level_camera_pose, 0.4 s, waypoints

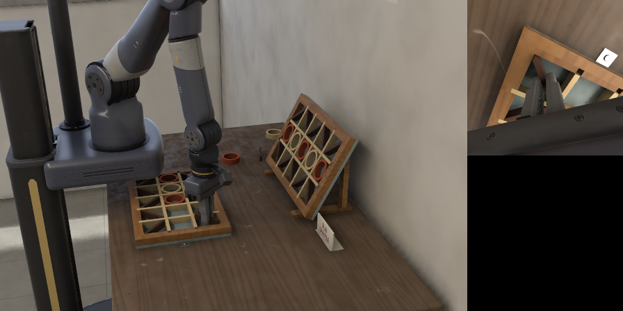R -83 720 1249, 0 100 0, -56 0 -83, 7. Base. Camera 755, -1 41 91, 100 2 0
R479680562500600500444500417007 B500500500

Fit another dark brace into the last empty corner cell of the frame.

R479684562500600500442500418000
